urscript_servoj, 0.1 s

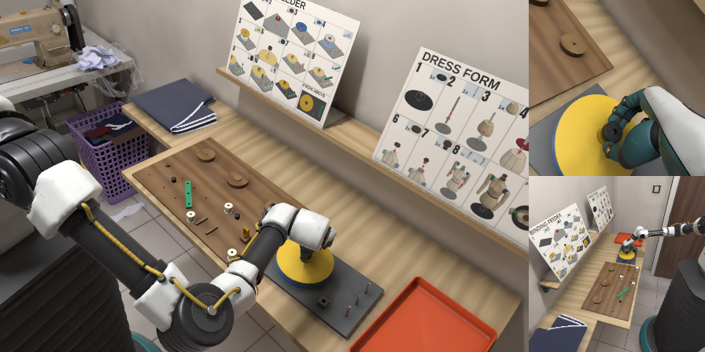R joints -7 59 96 59 -49 -3, 427 -502 76, -1 0 -100, 99 12 -1, 24, tips 15 27 124, 24 67 126, 6 65 125, -10 41 62, -22 39 56. Torso joints 435. Base. Camera -245 -697 919, 67 34 -66, 51 -86 8
servoj([-0.1231, 1.0230, 1.6732, 1.0346, -0.8596, -0.0466])
rq_move(190)
set_thumb([0.015, 0.027, 0.124])
set_index([0.024, 0.067, 0.126])
set_middle([0.006, 0.065, 0.125])
set_ring([-0.010, 0.041, 0.062])
set_little([-0.022, 0.039, 0.056])
set_torso([0.435])
set_base([0.000, 0.000, 0.0000])

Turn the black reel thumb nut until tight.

servoj([-0.1548, 0.9359, 1.7518, 0.6374, -0.9277, 0.4703])
rq_move(231)
set_thumb([0.016, 0.034, 0.122])
set_index([0.023, 0.062, 0.125])
set_middle([0.006, 0.059, 0.123])
set_ring([-0.010, 0.042, 0.060])
set_little([-0.022, 0.040, 0.055])
